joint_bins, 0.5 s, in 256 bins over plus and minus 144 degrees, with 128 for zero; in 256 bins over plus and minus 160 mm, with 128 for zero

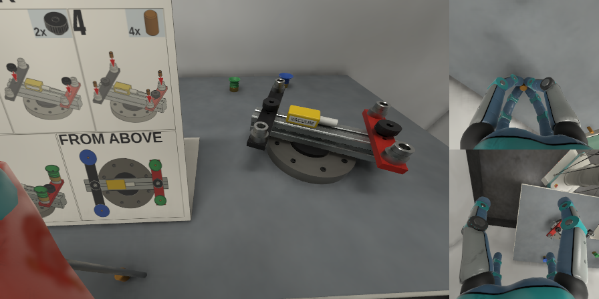R joints 95 66 -67 85 -75 105 132, 492 -309 360, 0 0 -100, 0 100 0, 126, tips 0 -73 123, 72 0 123, 0 72 123, -72 0 123. L joints 65 89 -98 84 -75 54 -136, 392 589 46, 0 1 -100, -75 -66 -1, 8, tips 0 9 123, 10 0 123, 0 -12 123, -11 0 122. Torso joints 513. Base. Head 34 46. Camera 143 45 258, 58 39 -72, 56 -83 0

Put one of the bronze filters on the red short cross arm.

128 128 128 128 128 128 128 255 128 128 128 128 128 128 128 128 128 128 128 128 134 126 131 140 121 134 146 0 128 128 128 128 128 128 128 128 128 128 128 128 128 128 128 128 128 128
